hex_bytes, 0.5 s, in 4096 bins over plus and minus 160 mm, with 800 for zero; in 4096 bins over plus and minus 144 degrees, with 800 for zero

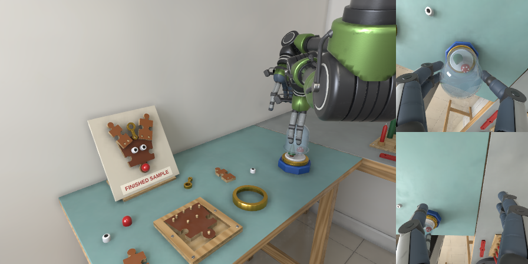R 324 275 993, 0 100 0, 70 0 72, 126, tips 0 -75 146, 12 74 147, -12 74 147. L 314 322 763, -2 100 0, 49 1 87, 66, tips 0 42 145, 12 -41 146, -12 -41 146. Base. Camera 439, -1 36 93, 100 4 0

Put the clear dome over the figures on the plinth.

8008008008008008000008008008008008008008008008007F68028E9800800800976800800800800800800800800800800800800
